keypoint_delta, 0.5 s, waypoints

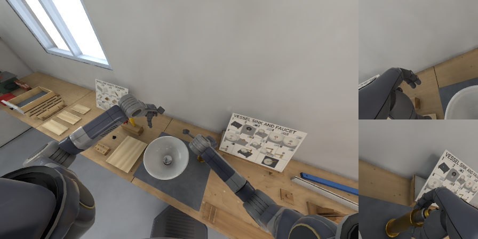R 154 659 340, 0 100 0, 71 0 71, 31, tips 15 23 124, 22 69 125, 5 69 125, -10 43 56, -22 42 51. L -147 506 432, 0 100 0, -12 0 -99, 69, tips 15 -5 125, 24 -88 126, 6 -88 125, -10 -40 66, -21 -39 60. Base. Camera 1680, 0 76 65, 100 0 0

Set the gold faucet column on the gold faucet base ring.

R498500501503500531503499464t506546477i498474490m500477490r500500500l501499500 L500500500499500496500500505t500500500i500500500m500499500r500500500l500500500 B500500500
